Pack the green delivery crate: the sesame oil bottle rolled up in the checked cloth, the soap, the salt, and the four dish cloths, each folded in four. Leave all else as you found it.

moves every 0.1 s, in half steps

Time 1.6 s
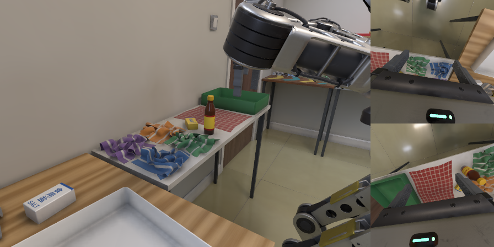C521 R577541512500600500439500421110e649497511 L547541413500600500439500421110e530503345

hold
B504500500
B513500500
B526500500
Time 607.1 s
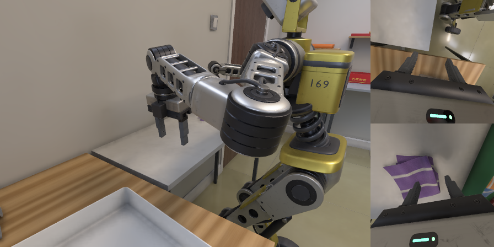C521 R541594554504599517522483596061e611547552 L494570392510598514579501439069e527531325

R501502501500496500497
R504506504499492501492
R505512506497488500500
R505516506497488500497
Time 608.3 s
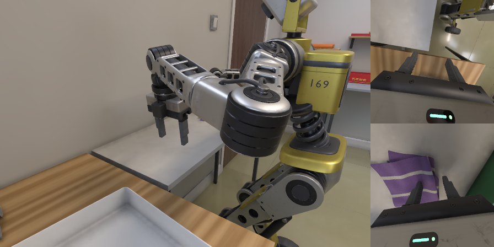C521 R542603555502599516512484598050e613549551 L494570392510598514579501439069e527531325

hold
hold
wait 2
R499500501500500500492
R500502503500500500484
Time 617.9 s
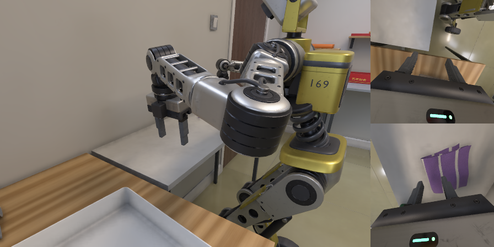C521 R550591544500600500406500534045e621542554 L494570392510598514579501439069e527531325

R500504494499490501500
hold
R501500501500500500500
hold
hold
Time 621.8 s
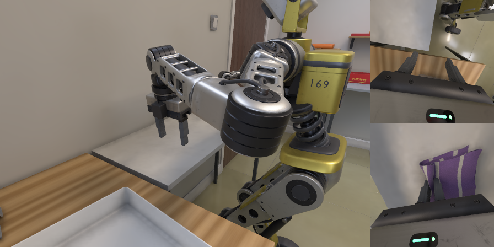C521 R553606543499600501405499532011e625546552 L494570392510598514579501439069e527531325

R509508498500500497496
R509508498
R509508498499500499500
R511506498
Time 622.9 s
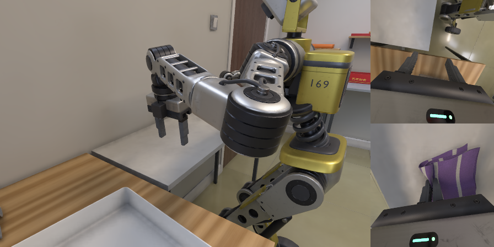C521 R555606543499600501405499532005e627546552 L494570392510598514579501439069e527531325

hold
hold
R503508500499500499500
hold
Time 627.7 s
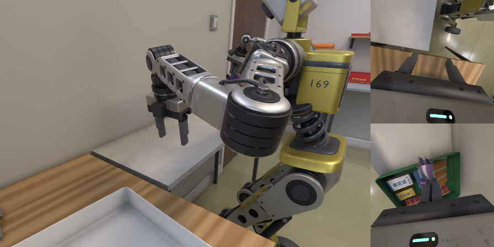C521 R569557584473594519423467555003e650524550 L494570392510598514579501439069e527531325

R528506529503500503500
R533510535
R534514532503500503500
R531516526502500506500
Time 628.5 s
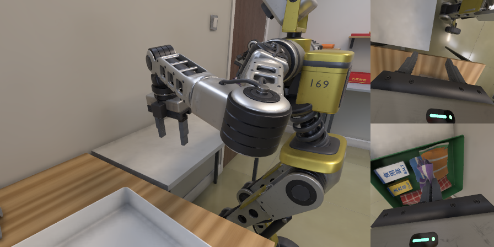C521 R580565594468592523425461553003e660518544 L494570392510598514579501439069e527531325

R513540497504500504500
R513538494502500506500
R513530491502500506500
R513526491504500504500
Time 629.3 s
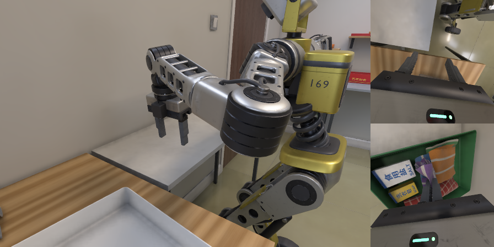C521 R586577590461588528428453551003e667511538 L494570392510598514579501439069e527531325

R519522486504500504500
R519520486504500504500
R521520484502500506500
R519520483502500506500e512488484
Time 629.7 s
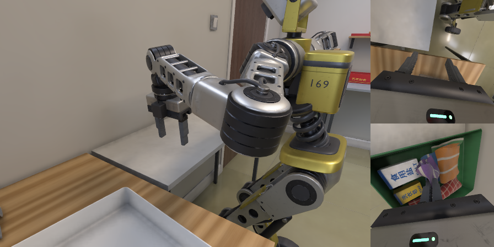C521 R590581587458586530430449550003e670507535 L494570392510598514579501439069e527531325

R521522484504500504500e515494484
R518522487504500504500e511492488
R518520487502500506500
R518522487502500506500
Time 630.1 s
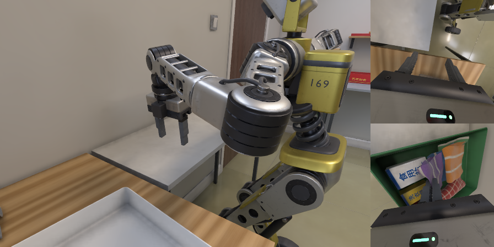C521 R594586584455584532432445549003e672505532 L494570392510598514579501439069e527531325

R518520487504500504500
R516520488504500504500
R513516491504500504500
R510512494
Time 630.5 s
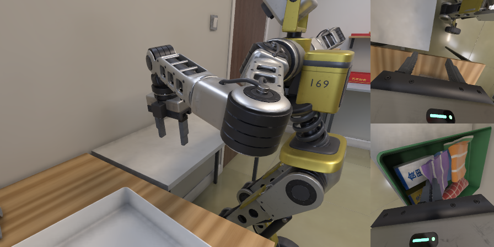C521 R598590581452581534434442547003e673503530 L494570392510598514579501439069e527531325

R506506495
hold
hold
hold
R501502499501500501500
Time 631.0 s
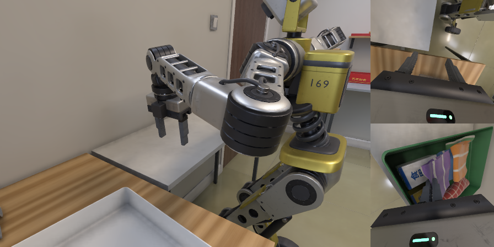C521 R599591581452581534434441547003e673503530 L494570392510598514579501439069e527531325

R502504496
R503504495501500504500
R502504493501498504500
R502504493503498503500
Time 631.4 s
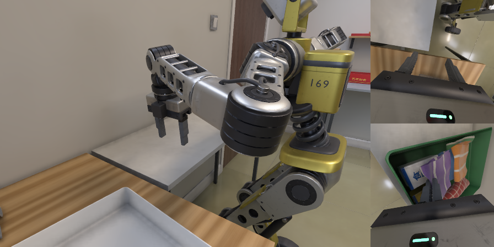C521 R599592580451580535435440546003e674503529 L494570392510598514579501439069e527531325

R500504494503500503500
hold
hold
hold
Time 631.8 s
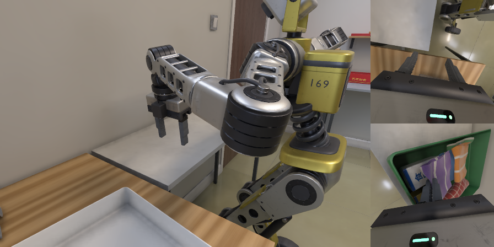C521 R599592579449579536436438545003e674504529 L494570392510598514579501439069e527531325

R501500499500500500510
R501500499499500499508
R503500497
R504498496499500499507
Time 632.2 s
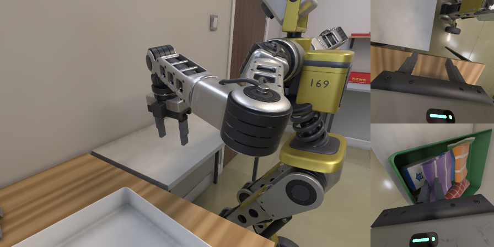C521 R600592578450579535435439546011e674503529 L494570392510598514579501439069e527531325

R506498495500500497500
R509496495499500496505
R510494494496500496500
R512492489496500496503
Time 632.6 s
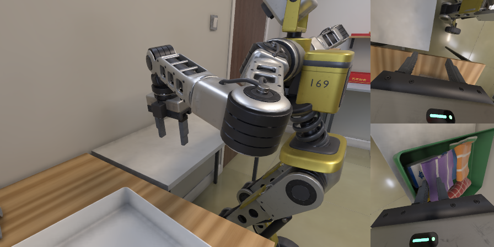C521 R602591577452581534434442547024e674501528 L494570392510598514579501439069e527531325

R510490491496500493500
R509486495495500491505
R504478499491500487500
R501468501488500484504
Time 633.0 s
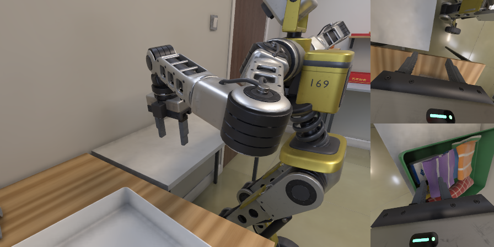C521 R603587576459586529429450550033e674498527 L494570392510598514579501439069e527531325

R500460503487500482500
R500458503487500482508
R497460505487500482500
R495464507488500484511
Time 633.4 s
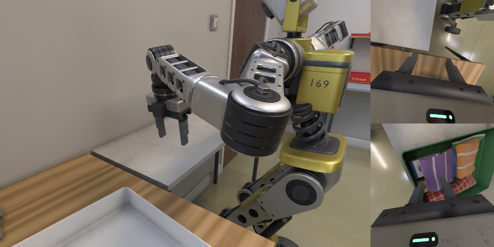C521 R603579577471593521424464554052e673497528 L494570392510598514579501439069e527531325

R494466514488500484500
R490468519488500484511
R489468526488500484500
R487468530490500482510
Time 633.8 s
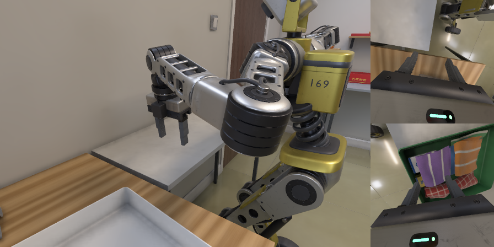C521 R601572580481597513421477556063e669501534 L494570392510598514579501439069e527531325

R484468536490500482500
R481470541488500484511
R480472547488500484500
R480472547490500482506
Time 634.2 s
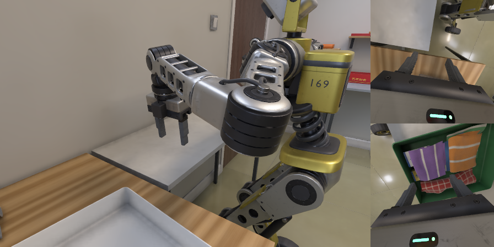C521 R597565590494600504418493557090e660518545 L494570392510598514579501439069e527531325

R484478539492502485500
R486484529494500490500
R493492517498500494500
R497498505
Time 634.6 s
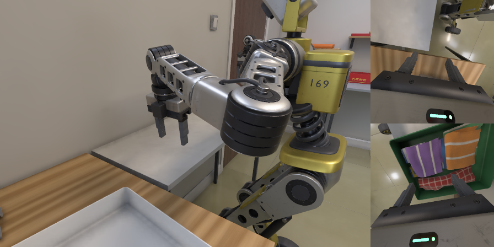C521 R594562596500600499418501558090e646530551 L494570392510598514579501439069e527531325

hold
hold
R493500493
R487502482500500500503
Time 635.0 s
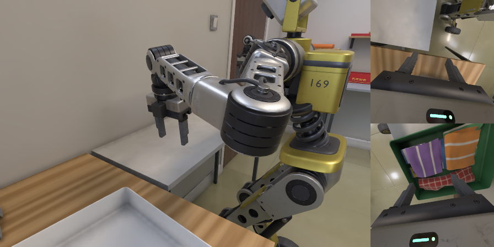C521 R593562594500600500418500558090e646530551 L494570392510598514579501439069e527531325

R478504469
R471506461500500500503
R467506460
R467506460
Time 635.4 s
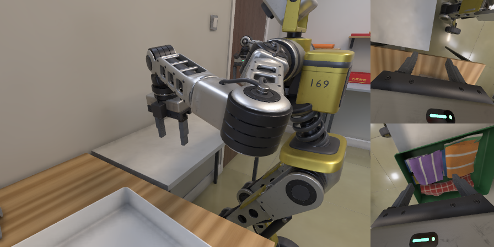C521 R588563588500600500418500558096e646531551 L494570392510598514579501439069e527531325

R468506459e494500502
R468506459500500500505
R468504459
R467506457e490500504
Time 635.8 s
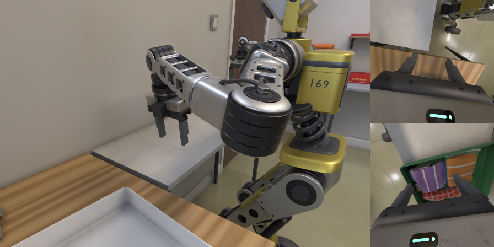C521 R580564578501600500418500558101e644532552 L494570392510598514579501439069e527531325

R468506459e488498505
R468506461500500500505
R467506460
R467506457e483504505
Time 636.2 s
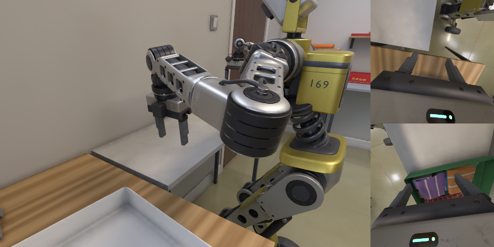C521 R573566569501600500419500558106e640533553 L494570392510598514579501439069e527532325

R468506459e481498506
R470506460499500501504e481496506
R474504467e483500505
R482502476e487500503
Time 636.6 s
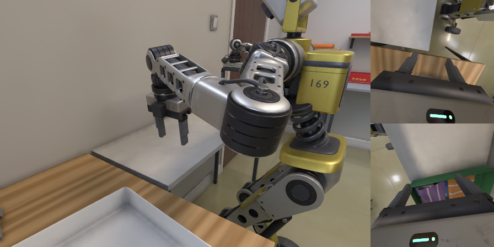C521 R567567561500600500418500558110e636533554 L494570392510598514579501439069e527531325

R491502487
hold
hold
hold
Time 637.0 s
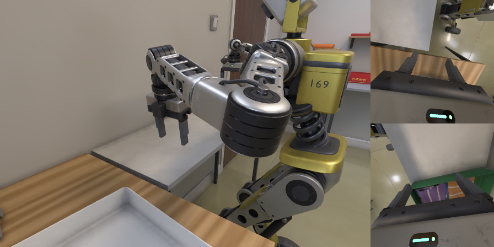C521 R567567560500600500418500558110e635533554 L494570392510598514579501439069e527531325

hold
hold
hold
hold
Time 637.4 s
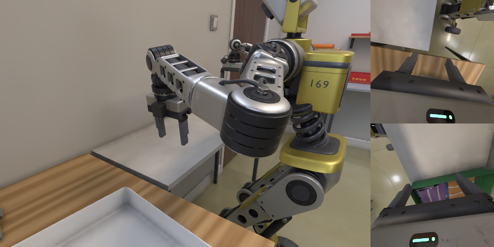C521 R567567560500600500418500558110e635533554 L494570392510598514579501439069e527531325

done
